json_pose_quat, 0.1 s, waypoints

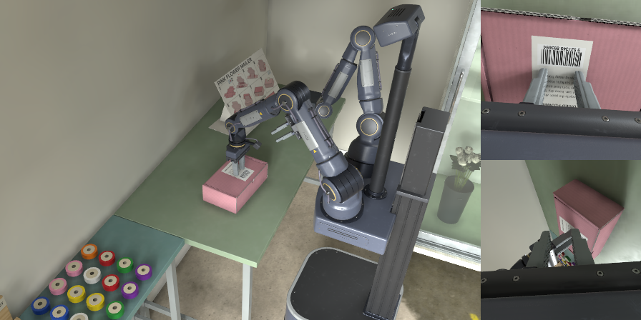R 419 -79 181, 72 44 -53, -61 4 -79, 28. L 505 95 95, -6 1 -100, 8 100 0, 36. Base. Camera -201 1563 1408, 34 -71 -61, -90 -44 1
{"right": {"position": [0.419, -0.079, 0.181], "rotation": [0.457, -0.675, 0.559, -0.154], "gripper": 0.028}, "left": {"position": [0.505, 0.095, 0.095], "rotation": [0.031, -0.040, -0.999, -0.001], "gripper": 0.036}, "base": [0.000, 0.000, 0.000]}

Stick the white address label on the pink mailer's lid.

{"right": {"position": [0.421, -0.079, 0.179], "rotation": [0.458, -0.674, 0.560, -0.151], "gripper": 0.031}, "left": {"position": [0.500, 0.095, 0.103], "rotation": [0.034, -0.040, -0.999, -0.001]}}
